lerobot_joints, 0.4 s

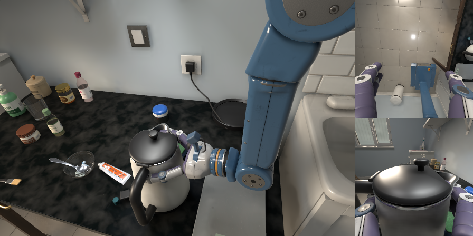R joints 96 16 97 -11 81 85, 657 -330 162, 98 -8 -18, -7 -100 6, 119, tips 0 -71 147, 12 64 147, -12 66 147. L joints 136 0 57 0 -78 90, 660 226 461, 0 0 -100, 0 -100 0, 126, tips 0 75 145, 12 -74 147, -12 -74 147. Torso joints 824. Camera 475 -30 570, 27 -71 -65, -95 -28 -9
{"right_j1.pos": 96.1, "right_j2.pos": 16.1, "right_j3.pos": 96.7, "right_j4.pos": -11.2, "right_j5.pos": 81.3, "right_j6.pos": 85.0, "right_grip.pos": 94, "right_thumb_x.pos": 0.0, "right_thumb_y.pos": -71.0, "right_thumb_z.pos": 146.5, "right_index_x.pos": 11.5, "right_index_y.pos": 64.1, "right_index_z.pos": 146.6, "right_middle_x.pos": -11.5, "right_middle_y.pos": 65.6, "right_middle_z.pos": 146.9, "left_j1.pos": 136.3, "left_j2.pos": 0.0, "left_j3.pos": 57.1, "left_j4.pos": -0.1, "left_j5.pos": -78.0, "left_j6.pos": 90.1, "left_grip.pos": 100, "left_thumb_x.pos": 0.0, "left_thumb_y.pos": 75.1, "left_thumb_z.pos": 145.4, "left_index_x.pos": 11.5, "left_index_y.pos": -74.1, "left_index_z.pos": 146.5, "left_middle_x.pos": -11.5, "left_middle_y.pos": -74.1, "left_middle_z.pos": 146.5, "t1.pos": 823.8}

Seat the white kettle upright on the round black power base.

{"right_j1.pos": 101.8, "right_j2.pos": 17.8, "right_j3.pos": 102.5, "right_j4.pos": -11.8, "right_j5.pos": 81.5, "right_j6.pos": 83.4, "right_grip.pos": 82, "right_thumb_x.pos": 0.0, "right_thumb_y.pos": -35.0, "right_thumb_z.pos": 151.7, "right_index_x.pos": 11.5, "right_index_y.pos": 31.1, "right_index_z.pos": 148.6, "right_middle_x.pos": -11.5, "right_middle_y.pos": 31.6, "right_middle_z.pos": 148.9, "left_j1.pos": 137.4, "left_j2.pos": 0.2, "left_j3.pos": 58.8, "left_j4.pos": -0.2, "left_j5.pos": -77.3, "left_j6.pos": 89.9, "left_grip.pos": 100, "left_thumb_x.pos": 0.0, "left_thumb_y.pos": 75.1, "left_thumb_z.pos": 145.4, "left_index_x.pos": 11.5, "left_index_y.pos": -74.1, "left_index_z.pos": 146.5, "left_middle_x.pos": -11.5, "left_middle_y.pos": -74.1, "left_middle_z.pos": 146.5, "t1.pos": 824.1}
